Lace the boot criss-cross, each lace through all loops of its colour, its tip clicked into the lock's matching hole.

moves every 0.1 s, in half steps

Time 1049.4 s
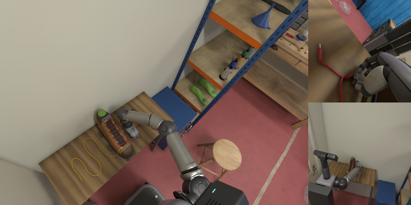C557 R508761342500600500572500430000t515533591i516543592m506537557r492534551e546684324

hold
hold
hold
hold
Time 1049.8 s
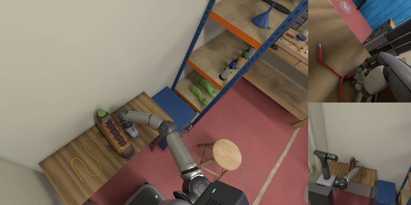C557 R508761342500600500572500430000t515533591i516543592m506537557r492534551e546684324

hold
Rt500502499i500500499m500500502r500500501
Rt500497499i499505499m499500504r500500503
Rt500495500i498509500m499500505r500499504
Rt500494500r500499504
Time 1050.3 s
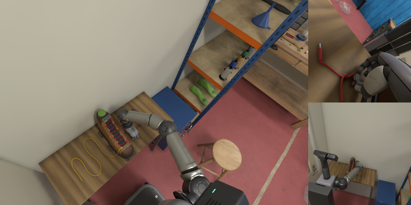C557 R508761342500600500572500430000t515530591i515549592m505537561r492534554e546684324

Rm500500502r500500502
Ri500502500
hold
hold
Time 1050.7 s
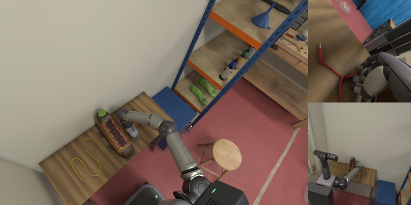C557 R508761342500600500572500430005t514527590i515552592m505537562r492534555e546684324

hold
hold
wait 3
R499496498
R501484498
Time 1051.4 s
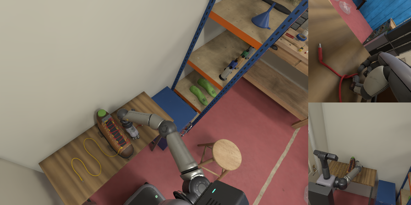C557 R508761342500600500572500430005t514527591i515552592m505537562r492534555e546684324

R502472501500504500500
R508468517500522500500
R516472533500542500500
R522480549501560498500
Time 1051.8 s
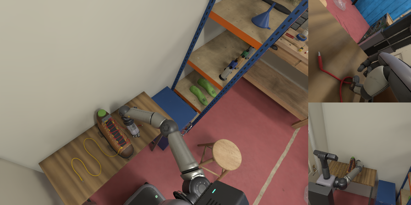C557 R509757345499600500563500422005t514527591i515552592m505537562r492534555e548683325

R526486559501570498500
R527490561500576500500
R527492563500576500500
R526492559500572500500
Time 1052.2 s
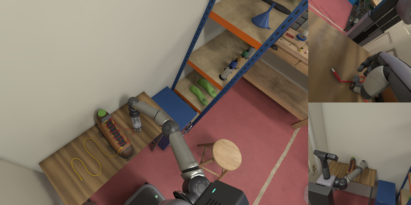C557 R513756354500600499528500404005t514527591i515552592m505537562r492534555e550686326

R523494552500562500500
R515496535500544500500
R509496519
hold
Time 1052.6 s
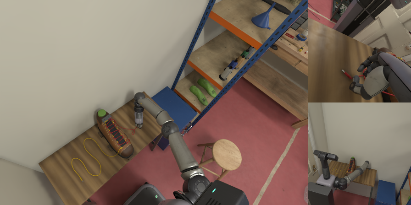C557 R516755360500600499505499400005t514527591i515552592m505537562r492534555e551691326

hold
hold
hold
R501508496502502499500
R501518496502504499500
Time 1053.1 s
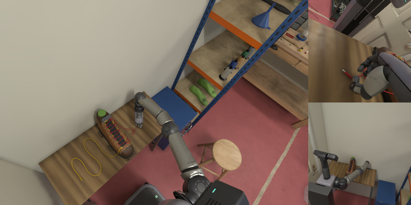C557 R516756360500600500504500400005t514527591i515552592m505537562r492534555e551691326

R500530494502506499500
R500536494500506500500
R499534496500506500500
R499528498
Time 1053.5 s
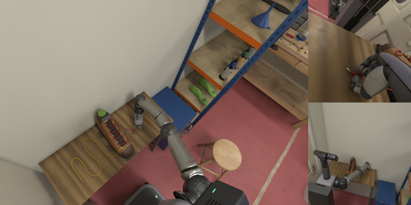C557 R516761360500600500501500400005t514527591i515552592m505537562r492534555e550694325

hold
hold
hold
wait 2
Rt500506500i500495500
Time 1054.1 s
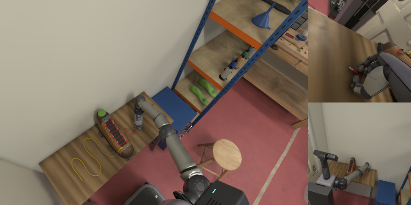C557 R516763360500600500501500400005t514527590i515552591m505537562r492534555e548696324

hold
R501500498
Rt500503500i500496500
Rt500503500i500496500
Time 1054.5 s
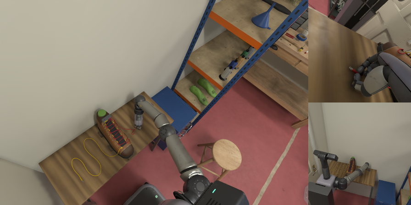C557 R516763360500600500501500400000t514532591i515547591m505537562r492534555e548696324

Rt500499500i500499500
Rt501501498i501498498m500500499r500500499
Rt501502498i501497498m500500497r500500497
Rt501504498
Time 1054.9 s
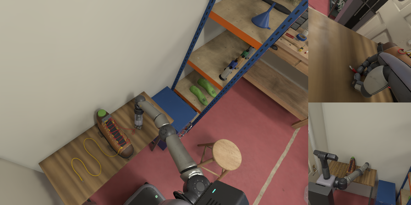C557 R516763360500600500501500400000t515532590i516546591m505537561r492534554e548697324

Ri500497499m500500497
Rt500503499m500500497r500500498
Rr500500498
Rm500500497r500500498
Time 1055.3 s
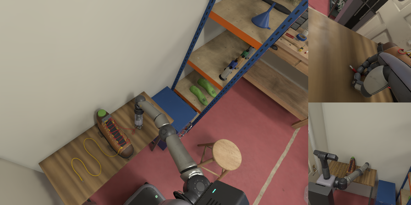C557 R516763360500600500501500400000t515533590i516546591m505537557r492534551e549696324

Rr500500498
hold
R501490496500492500500m500501498r500501498
R503472495500478500500
R508442494501460502500
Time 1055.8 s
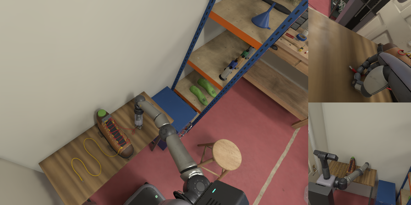C557 R516762360500600500504500400000t515533590i516546591m505538554r492535549e549695324

R513408491503440503500
R525384498508440510500
R539370510515456523500
R553366527519482536500
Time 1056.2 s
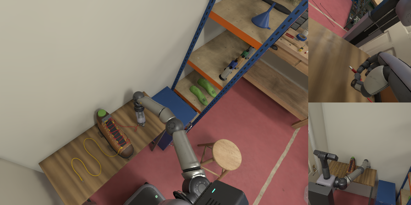C557 R518747360496600503532504405000t515533590i516546591m505538554r492535548e557681328

R562368537525506546500
R565370542525522552500
R565372544526530557500
R566374547526532559500
